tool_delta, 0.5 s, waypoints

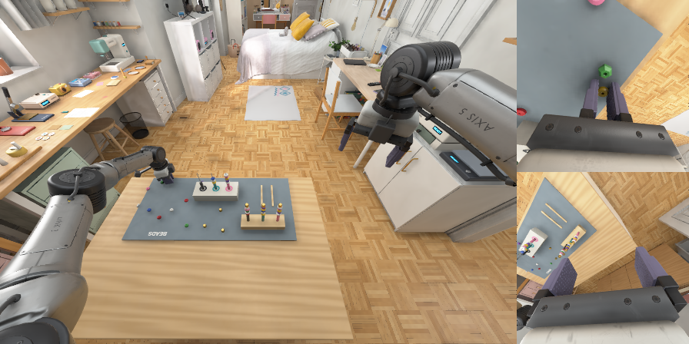R 256 272 308, 0 100 0, 85 0 -53, 94. L -453 680 550, 0 100 0, -26 0 96, 17. Base. Camera 703, 0 75 66, 100 0 0

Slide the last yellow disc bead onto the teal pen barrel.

R500500500 L395434368500500473495 B500500500
